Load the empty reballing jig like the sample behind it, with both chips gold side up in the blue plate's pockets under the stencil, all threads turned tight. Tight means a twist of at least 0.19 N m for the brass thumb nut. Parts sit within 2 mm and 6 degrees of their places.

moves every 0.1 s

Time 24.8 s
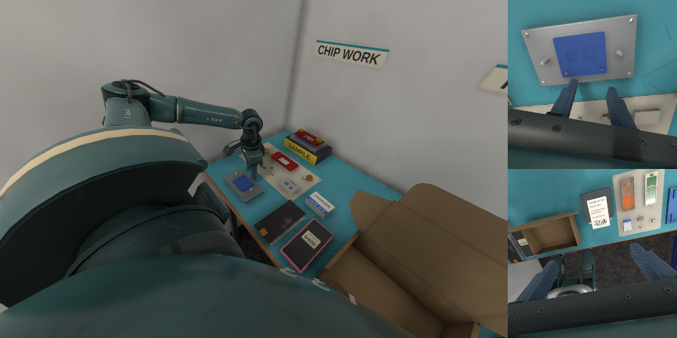C544 R607526232500600501562500422110e592490161 L497618365500600497470503595045e430540345 E552544

L514500520501542499500
L514500520501543499500
L514501520501543499500e519496509
L514502520500542499500e520496509
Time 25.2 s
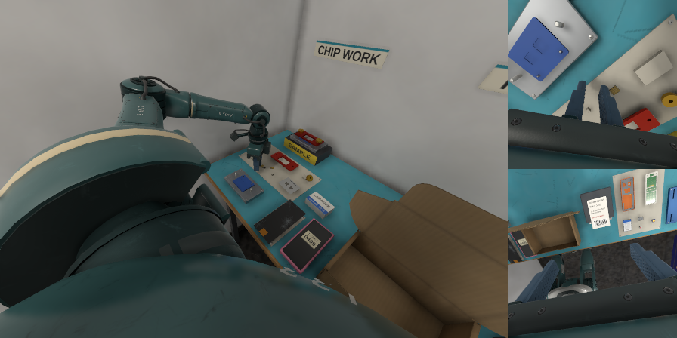C544 R606526232500600501562500422110e592490161 L504619374500600498539502592021e437540349 E552544

L514503519501541500500e520498507
L512505516501536500500e518501505
L508508511501523499500e513500504
L504509506500511499500
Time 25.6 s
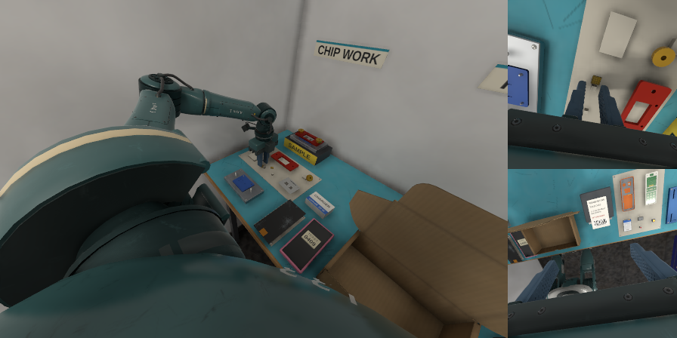C544 R607526232500600500562500421110e592490161 L509621381501600498578501562021e445539352 E552544

L501506503500504500500
hold
L500500500
hold
hold
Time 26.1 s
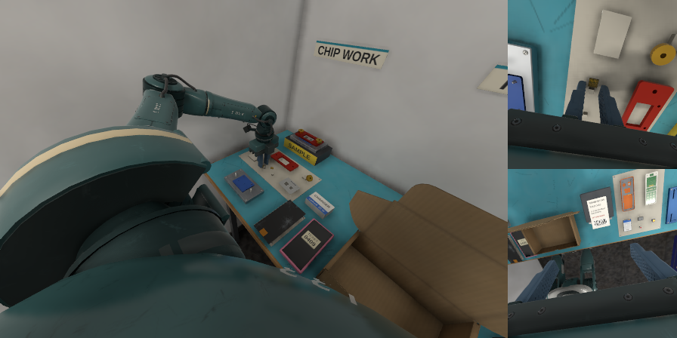C544 R607526232500600501562500422110e592490161 L509622382501600498580501559021e446539352 E552544

L499502502
L499504503501499501500
L499505502
L500505501
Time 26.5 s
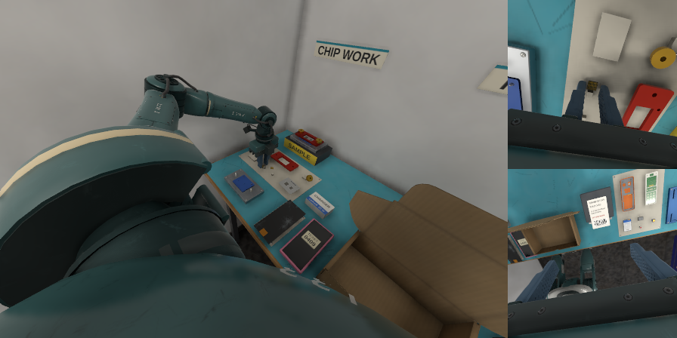C544 R607526232500600501562500422110e592490161 L509624383500600499580501560021e447540352 E552544

L500506500
L500506499
L500505500
L500500500
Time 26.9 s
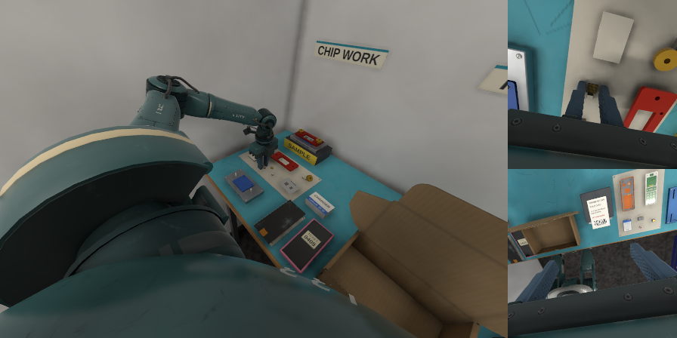C544 R607526232500600501562500422110e592490161 L509625383500600499580501560021e447540352 E552544

hold
hold
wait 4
L499501500500500500497
hold
